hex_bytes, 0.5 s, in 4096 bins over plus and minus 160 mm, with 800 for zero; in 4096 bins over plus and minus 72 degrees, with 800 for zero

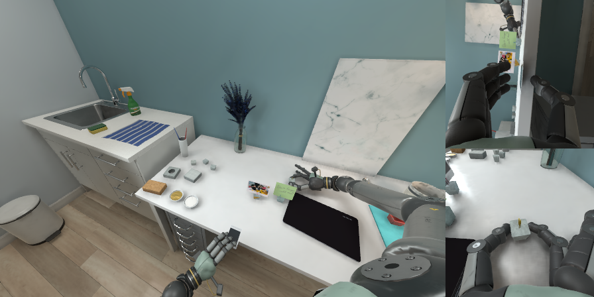R 395 629 586, -79 40 47, 47 -10 88, 27, tips 0 -24 145, 23 102 129, 0 21 147, -23 99 132. L 23 648 269, 75 -1 66, 1 100 0, 35, tips 0 28 145, 23 -24 147, 0 -24 147, -23 -24 147. Camera 651, 0 57 82, 100 0 0

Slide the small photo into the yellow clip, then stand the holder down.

8008007FF800800800EDF8008837CD80077F8678007497B2800757878800800800800800800DEF8007AC7FF80086B80080086B80080086B800
